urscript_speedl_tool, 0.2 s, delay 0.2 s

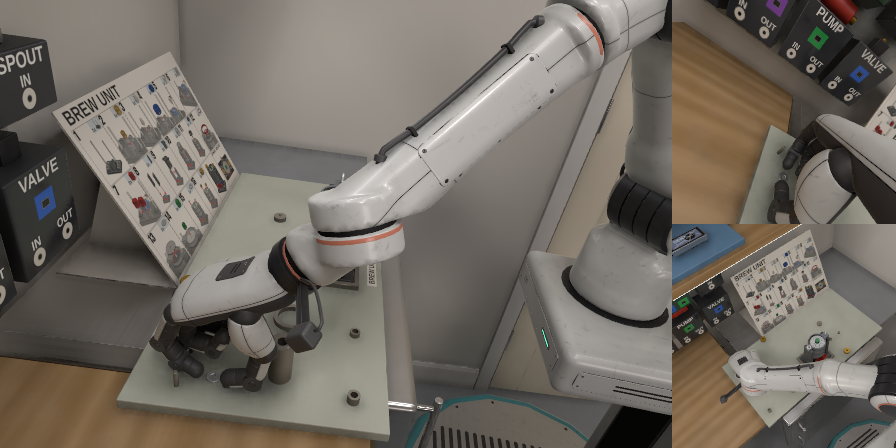R -94 479 403, -3 100 1, -98 -3 22, 9, tips 25 45 154, 25 88 156, 9 61 105, -14 57 94, -30 56 85. Base. Camera 1342, 6 51 86, 99 -12 0

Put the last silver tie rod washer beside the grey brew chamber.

speedl(in_tool([0.000, 0.000, 0.000, 0.00, 0.00, 0.00]), a=5)
rq_move(253)
set_thumb([0.000, 0.025, 0.000])
set_index([0.001, -0.025, -0.002])
set_middle([0.000, 0.000, 0.000])
set_ring([0.000, 0.000, 0.000])
set_little([0.000, 0.000, 0.000])
set_base([0.000, 0.000, 0.00])
